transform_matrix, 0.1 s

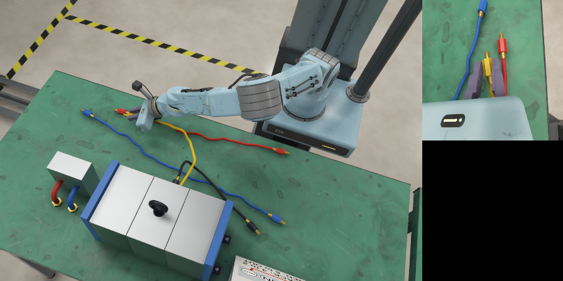R 350 -527 48, 13 -82 -56, -99 -16 0, 17. Base. Camera 965 -98 1069, -51 -13 -85, -34 94 6
matrix: 0.092 -0.987 0.132 0.350 -0.549 -0.161 -0.820 -0.527 0.831 0.003 -0.556 0.048; gripper: 0.017
base: 0.000 0.000 0.000

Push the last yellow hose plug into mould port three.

matrix: 0.209 -0.929 0.307 0.381 -0.516 -0.371 -0.772 -0.512 0.831 0.003 -0.556 0.080; gripper: 0.000
